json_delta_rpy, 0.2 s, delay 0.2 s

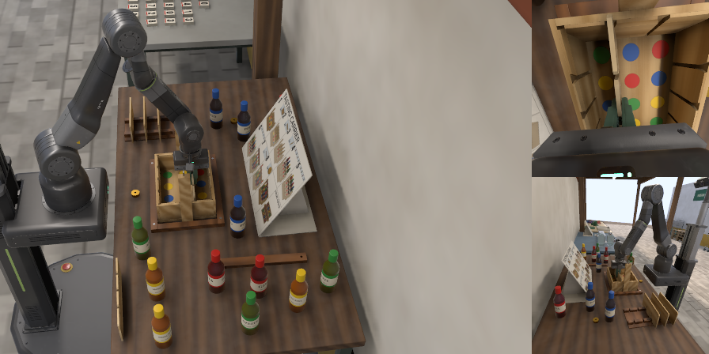R 453 51 60, 0 0 -100, -100 -1 0, 5. Base. Camera 438 -1366 1500, 13 69 -71, 99 -14 4

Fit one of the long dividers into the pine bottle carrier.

{"arm": {"grip": 0.36}}
